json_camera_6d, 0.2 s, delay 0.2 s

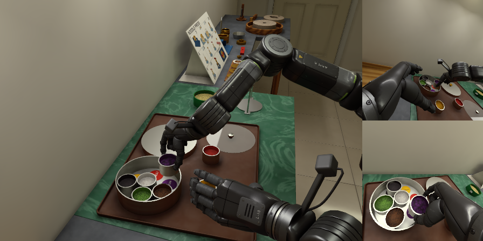R -33 114 869, -19 88 42, -55 -46 70, 34, tips 15 13 124, 15 80 126, 6 45 63, -10 43 56, -22 42 51. L 88 120 580, -8 -4 100, 97 22 9, 96, tips 15 12 123, 21 -106 124, 4 -106 125, -13 -107 122, -28 -104 102. Camera 676, -1 -84 -54
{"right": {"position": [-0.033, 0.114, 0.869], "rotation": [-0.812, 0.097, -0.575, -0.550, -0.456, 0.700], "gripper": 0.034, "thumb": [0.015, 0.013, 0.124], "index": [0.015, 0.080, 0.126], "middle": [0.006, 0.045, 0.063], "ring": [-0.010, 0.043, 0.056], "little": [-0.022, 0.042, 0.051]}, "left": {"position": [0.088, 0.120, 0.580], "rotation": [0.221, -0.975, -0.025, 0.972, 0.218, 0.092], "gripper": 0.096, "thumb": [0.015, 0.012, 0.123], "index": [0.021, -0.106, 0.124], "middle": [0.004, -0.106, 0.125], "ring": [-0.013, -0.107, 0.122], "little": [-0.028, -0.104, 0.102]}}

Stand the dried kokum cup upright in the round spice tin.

{"right": {"position": [-0.033, 0.117, 0.869], "rotation": [-0.928, -0.030, -0.371, -0.302, -0.522, 0.798], "gripper": 0.020, "thumb": [0.017, 0.034, 0.121], "index": [0.017, 0.059, 0.123], "middle": [0.006, 0.045, 0.063], "ring": [-0.010, 0.043, 0.056], "little": [-0.022, 0.042, 0.051]}, "left": {"position": [0.088, 0.120, 0.579], "rotation": [0.223, -0.975, -0.024, 0.971, 0.220, 0.092], "gripper": 0.096, "thumb": [0.015, 0.012, 0.123], "index": [0.021, -0.106, 0.124], "middle": [0.004, -0.106, 0.125], "ring": [-0.013, -0.107, 0.122], "little": [-0.028, -0.104, 0.102]}}
